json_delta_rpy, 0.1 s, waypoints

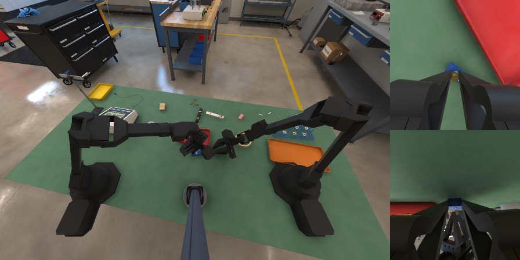R 227 -100 866, -13 82 -55, -99 -15 0, 19. L 211 6 879, -2 1 -100, 68 -73 -2, 11. Head 0 55. Camera -88 0 1508, 57 0 -82, 0 -100 0

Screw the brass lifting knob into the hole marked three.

{"right": {"position": {"x": -0.3, "y": -0.7, "z": 0.0}, "rotation": {"roll": -0.1, "pitch": 0.0, "yaw": -0.1}, "grip": 0.22}, "left": {"position": {"x": -0.3, "y": 0.0, "z": 0.0}, "rotation": {"roll": -0.9, "pitch": 0.0, "yaw": -51.4}, "grip": 0.09}, "head": {"pan": -0.3, "tilt": -0.1}}
